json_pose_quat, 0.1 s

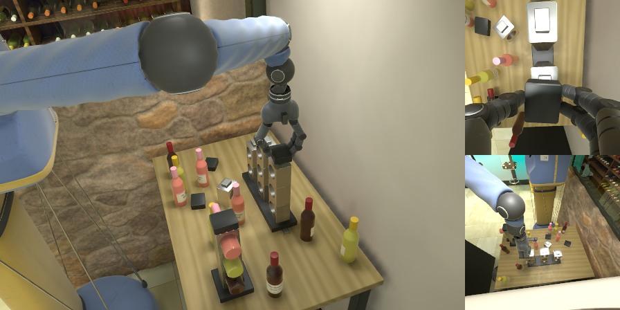R 831 -259 338, 0 1 -100, 99 -12 0, 50, tips 0 -36 176, 15 36 178, -15 36 178. Base. Camera 465 -1069 1010, 20 77 -61, 95 -31 -8
{"arm": {"position": [0.831, -0.259, 0.338], "rotation": [0.003, -0.747, -0.665, -0.001], "gripper": 0.050, "thumb": [0.000, -0.036, 0.176], "index": [0.015, 0.036, 0.178], "middle": [-0.015, 0.036, 0.178]}, "base": [0.000, 0.000, 0.000]}

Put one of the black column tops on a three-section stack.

{"arm": {"position": [0.836, -0.246, 0.331], "rotation": [0.000, -0.721, -0.693, -0.004], "gripper": 0.035, "thumb": [0.000, -0.016, 0.170], "index": [0.015, 0.019, 0.174], "middle": [-0.015, 0.019, 0.174]}}
